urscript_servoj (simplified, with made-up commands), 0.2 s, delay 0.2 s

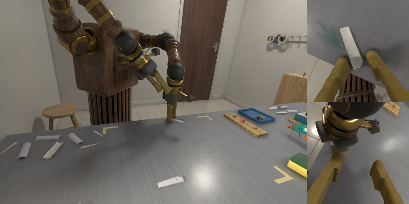R joints 153 34 8 127 6 1 98, 468 -212 171, 50 42 -75, 79 -58 21, 46. L joints 96 -19 55 52 119 66 64, 483 -124 15, 0 0 -100, 1 -100 0, 31. Torso joints 305. Camera 693 -744 344, -41 83 -37, 89 46 4
right: servoj([2.6619, 0.5985, 0.1385, 2.2171, 0.1092, 0.0191, 1.7076])
right: rq_move(139)
left: servoj([1.6836, -0.3314, 0.9646, 0.9089, 2.0721, 1.1480, 1.1106])
left: rq_move(177)
set_torso([0.305])

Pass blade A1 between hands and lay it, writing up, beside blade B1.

left: servoj([1.6792, -0.3326, 0.9635, 0.9033, 2.0724, 1.1479, 1.1088])
left: rq_move(202)
